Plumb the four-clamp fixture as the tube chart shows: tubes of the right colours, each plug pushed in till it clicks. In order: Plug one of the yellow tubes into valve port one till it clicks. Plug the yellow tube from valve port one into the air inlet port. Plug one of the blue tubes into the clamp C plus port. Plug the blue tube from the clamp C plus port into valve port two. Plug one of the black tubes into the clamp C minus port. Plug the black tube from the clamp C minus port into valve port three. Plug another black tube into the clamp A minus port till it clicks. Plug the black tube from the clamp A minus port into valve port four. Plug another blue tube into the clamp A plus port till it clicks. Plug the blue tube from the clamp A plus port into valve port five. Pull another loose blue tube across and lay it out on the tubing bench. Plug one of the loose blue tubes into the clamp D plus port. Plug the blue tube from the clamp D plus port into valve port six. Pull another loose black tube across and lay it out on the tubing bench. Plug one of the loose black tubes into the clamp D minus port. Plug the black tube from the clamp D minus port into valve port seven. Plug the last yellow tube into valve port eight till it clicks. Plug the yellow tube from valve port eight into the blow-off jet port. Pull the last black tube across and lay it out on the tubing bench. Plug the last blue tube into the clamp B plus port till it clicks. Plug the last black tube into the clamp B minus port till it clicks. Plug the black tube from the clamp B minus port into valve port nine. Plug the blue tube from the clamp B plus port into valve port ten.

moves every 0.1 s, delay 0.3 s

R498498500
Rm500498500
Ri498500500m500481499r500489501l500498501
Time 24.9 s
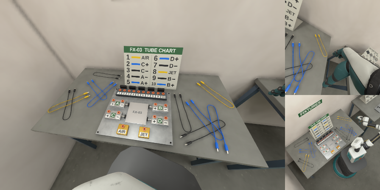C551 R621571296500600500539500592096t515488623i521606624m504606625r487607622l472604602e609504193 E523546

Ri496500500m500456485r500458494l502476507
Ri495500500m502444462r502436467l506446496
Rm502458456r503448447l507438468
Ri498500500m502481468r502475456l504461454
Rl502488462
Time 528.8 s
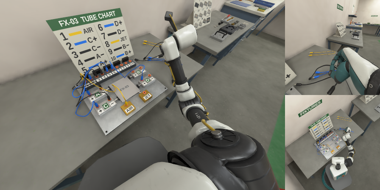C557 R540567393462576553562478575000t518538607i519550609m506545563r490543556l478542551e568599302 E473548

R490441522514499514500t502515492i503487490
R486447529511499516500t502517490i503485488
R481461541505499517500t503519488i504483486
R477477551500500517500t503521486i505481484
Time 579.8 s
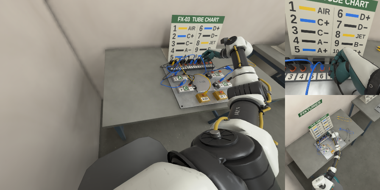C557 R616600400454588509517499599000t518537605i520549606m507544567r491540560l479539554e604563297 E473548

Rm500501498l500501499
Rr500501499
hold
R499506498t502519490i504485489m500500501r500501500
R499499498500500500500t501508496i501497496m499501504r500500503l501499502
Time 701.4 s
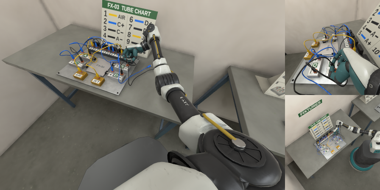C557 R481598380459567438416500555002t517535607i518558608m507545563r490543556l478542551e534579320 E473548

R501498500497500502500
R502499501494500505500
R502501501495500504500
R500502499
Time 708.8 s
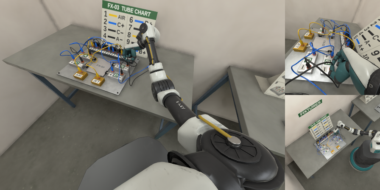C557 R482600383473588461417499555000t518537605i520549606m507543569r490540561l479540555e531586317 E473548

Rm500500497l500501498
Rl500501498
Rt502522487m500501498r500501498l500501498
hold
R500506498t502520489i504484488m500501500r500501500
R499500498t500509495i501496495m500499504r500499504l501499503
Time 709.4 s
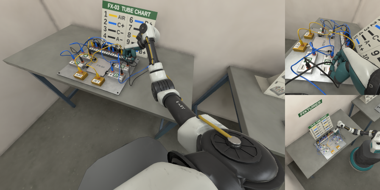C557 R482600383473588462417499555000t518537605i520549606m507544563r490541557l478542551e531586317 E473548

R499497498500500500500t499497500i498510501m500498507r500499508l501498507
R500496498t499492503i498515502m500499506l500498505
R500495498t499490503i498516502
Rt500492502i499510501m500500502r500500502l500500502
R502491501t500497499i500503500m499500504r500500502
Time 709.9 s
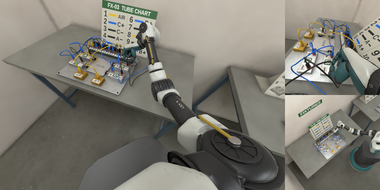C557 R482600382474588461417500555000t518536605i519554606m507543568r491540562l479540556e531586316 E473548

R507483508t500500499i500499500
R515471513504499498500l500500501
R523458513510497494500t500501500
R535456511516496490500
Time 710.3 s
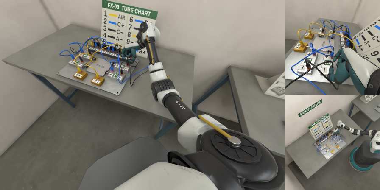C557 R482598382474588461417499555012t518527607i518567607m507543571r491541565l478540558e531586316 E473548

R547462510521494487500
R555476509523493486500l501499501
R559487510523494487500
R562495511523494488500
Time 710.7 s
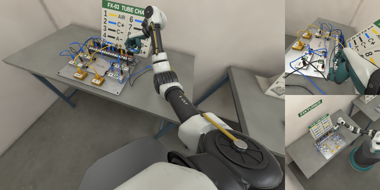C557 R495583389484596475414499552011t518528607i518566608m506543574r490541566l478540559e535576322 E473548

R562498511523494489500
R560498510522494489500
R555498509521494490500
R547498508518495492500
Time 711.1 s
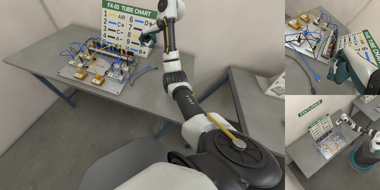C557 R520578395503600508410499543010t518529607i518566608m506543574r491541566l479539560e550579320 E473548

R537499506515496494500
R524499503510498496500
hold
R501498499
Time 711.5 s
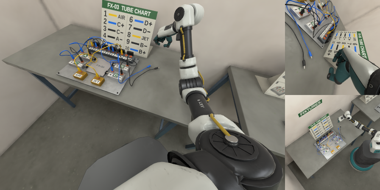C557 R542578400513593535407500536010t518529607i518565608m506543574r491541566l479539560e568581315 E473548

R499498499
hold
hold
hold
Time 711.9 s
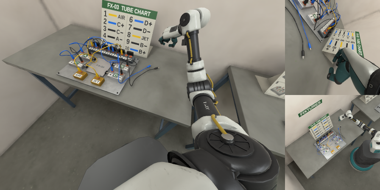C557 R546578401515590541406500535010t518529607i518565608m506543574r491541566l479539560e572581313 E473548

R500498499
hold
hold
hold
B501501499
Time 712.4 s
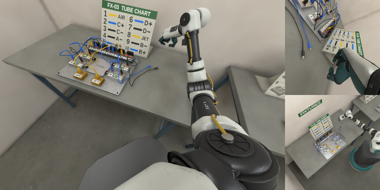C557 R546578402515590541406500535010t518529607i518565608m506543574r491541566l479539560e572581313 E473548

B503505496
B507510492
B511516487
B515521483
B519526479
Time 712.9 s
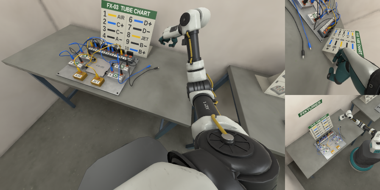C557 R546578402515590541406500535010t518529607i518565608m506543574r491541566l479539560e570581313 E473548

B522531475
B525535471
B529539468
B532543465
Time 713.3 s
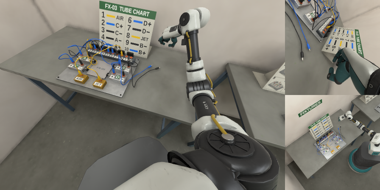C557 R546578402515590541406500535010t518529607i518565608m506543574r491541566l479539560e571581313 E473548

B534547462
R500498499 B537550459
B539552456
B541554455
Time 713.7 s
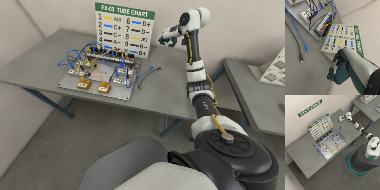C557 R546578402515590541406500535010t518529607i518565608m506543574r491541566l479539560e571581313 E473548

B542556454
B543558452
B543558452
B544558452
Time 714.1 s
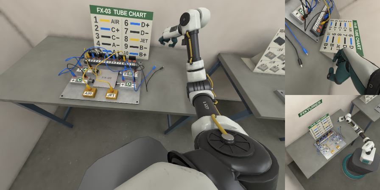C557 R546578402515590541406500535010t518529607i518565608m506543574r491541566l479539560e573581314 E473548

B543557453
B543557452
B542556453
B541555455
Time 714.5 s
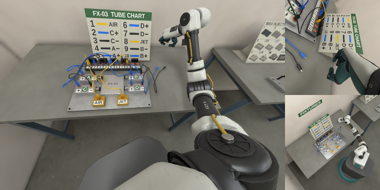C557 R546578402515590541406500535010t518529607i518565608m506543574r491541566l479539560e572581314 E473548

B539552457
B537549459
B535547461
B531543465
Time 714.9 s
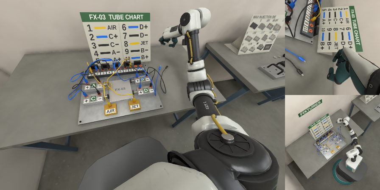C557 R547578402515590541406500535010t518529607i518565608m506543574r491541566l479539560e572581314 E473548

B529539468
B526535471
B522531474
B519527478
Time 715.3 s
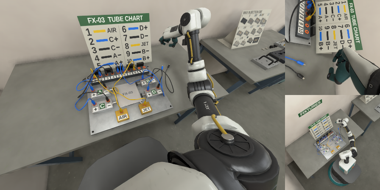C557 R547578402515590541406500535010t518529607i518565608m506543574r491541566l479539560e573581313 E473548

B515521483
B512516487
B508511491
B504506495
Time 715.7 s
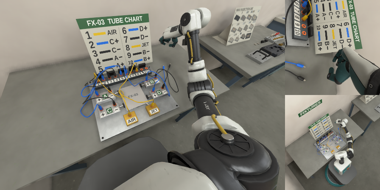C557 R547578402515590541406500535010t518529607i518565608m506543574r491541566l479539560e573581313 E473548

hold
hold
hold
hold
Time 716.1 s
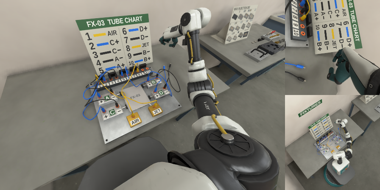C557 R547578402515590541406500535010t518529607i518565608m506543574r491541566l479539560e573581313 E473548

R500498499501500500500
R509499500505499498500
R520500502509498496500
R530504503515496495500
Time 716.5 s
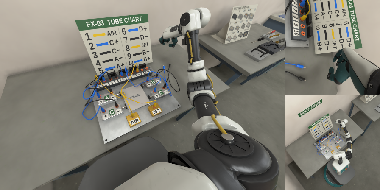C557 R546578402515590541406500535010t518529607i518565608m506543574r491541566l479539560e572581313 E473548

R534508504519495494500
R530513503519495494500
R522516501518495495500
R513516500515495496500
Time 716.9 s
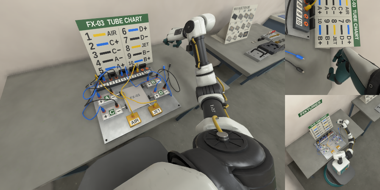C557 R557580404519579558405500531010t518529607i518565608m506543574r491541566l479539560e588579304 E473548

R506515499512496497500
R501516498508498499500
R499517497
R499512497501499500500
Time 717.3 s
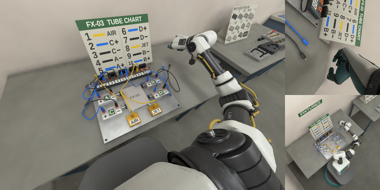C557 R564586406519565573403500525010t518529607i518565608m506543574r491541566l479539560e602573294 E473548

R499506498
hold
R499499498
hold
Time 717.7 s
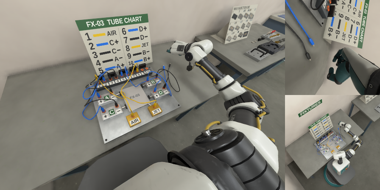C557 R564592405518561577403500523010t518529607i518565608m506543574r491541566l479539560e605572290 E473548

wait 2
R498507496500501500500
R497516494500502500500
R497522492500503500500
R498521492
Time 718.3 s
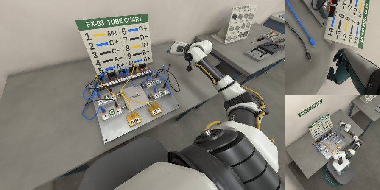C557 R564593405518561577403500523010t518529607i518565608m506543574r491541566l479539560e605573289 E473548

R498521492500502500500
R498520492500503500500
R498521492500503500500
R498520493500502500500
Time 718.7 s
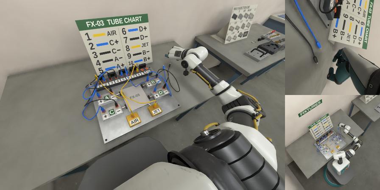C557 R563601403521562576404500526010t518529607i518565608m506543574r491541566l479539560e605576287 E473548

R499516495
R499511497
R499508499
R499507499
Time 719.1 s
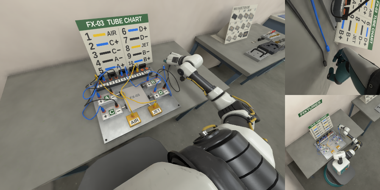C557 R562610400523562575404500530010t518529607i518565608m506543574r491541566l479539560e604583284 E473548

R500505499
R500504498t500505500i500495500
R500503498
R499501499
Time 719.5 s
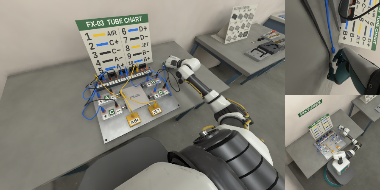C557 R562615400523562575405500530010t518529607i518565608m506543574r491541566l479539560e601587283 E473548

Ri501495500
R500501499500501500500
Rt501502500i501495500
R501500498t501501500i500499500
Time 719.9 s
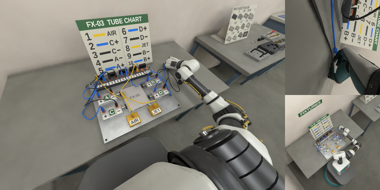C557 R562616400523561575405500530005t517533606i518562608m506543574r491541566l479539560e601588283 E473548

R501498498t501504497i501495497m500501499r500500499l500500499
R501495499t502509494i502489494m500500497r500500497l500500497
R500490499t502513492i503485491
R499485498t501509495i502490494m500500497r499500497l501500497
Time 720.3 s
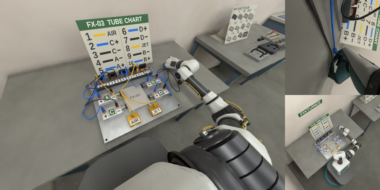C557 R562616400524561575405499530002t517534607i518559608m506543574r491541566l479539560e601588283 E473548

R499482498t500505497i501495497m500500497r499500497l501501497
R499482498m500500497
R499487499t500505498m501500497r500500497l500500498
Rm501500497r500501497l500500498
